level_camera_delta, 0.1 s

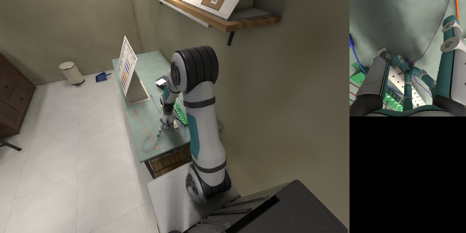R -44 751 515, -2 100 -1, -56 0 83, 7, tips 0 -11 132, 101 -33 138, 7 9 132, -7 10 132, -97 -32 141. Base. Head -25 51. Camera 780, 0 78 63, 100 0 0

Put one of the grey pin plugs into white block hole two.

R506495504507500490497t500501499i503499498m498499499r501498499l493498496 B500500500
